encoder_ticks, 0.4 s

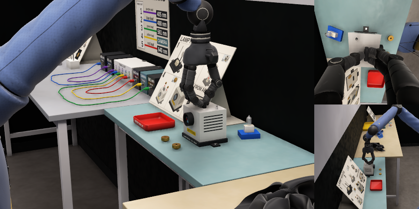R joints 132 10 -119 92 -68 40 -16, 767 51 131, 1 0 -100, -100 -9 -1, 6, tips 0 -16 176, 15 13 178, -15 13 177. Torso joints 449. Base. Camera 170 -1401 525, 29 92 -25, 95 -31 -3
3551,2161,694,3095,1272,2502,1866,6,0,-16,176,15,13,178,-15,13,177,449,0,0,2048

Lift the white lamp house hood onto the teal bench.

3566,2159,695,3082,1259,2521,1852,0,0,8,163,15,-7,169,-15,-6,169,449,0,0,2048
